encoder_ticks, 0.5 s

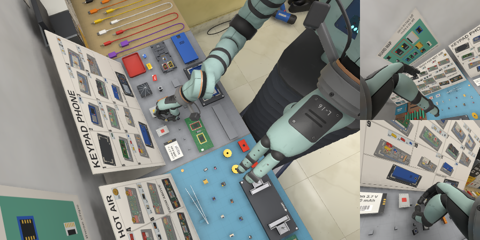R joints 6 16 -10 106 15 -95 105, 457 -292 25, 26 17 -95, 55 -84 0, 0, tips 14 30 91, 15 47 93, 6 37 58. L joints 126 38 -87 90 120 -95 108, 471 -28 463, 0 0 -100, -100 0 0, 81, tips 13 10 103, 18 -89 104, 3 -90 105. Torso joints 355. Base. Camera 614 -52 799, -23 -25 -94, -71 70 -1
2117,2226,1936,3251,2215,970,3247,0,14,30,91,15,47,93,6,37,58,3483,2481,1058,3074,3410,971,3280,81,13,10,103,18,-89,104,3,-90,105,355,0,0,2048

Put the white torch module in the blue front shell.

2033,2280,1941,3350,2272,999,3184,0,15,33,90,16,45,91,6,37,58,3483,2481,1058,3074,3410,971,3280,81,13,10,103,18,-89,104,3,-90,105,355,0,0,2048
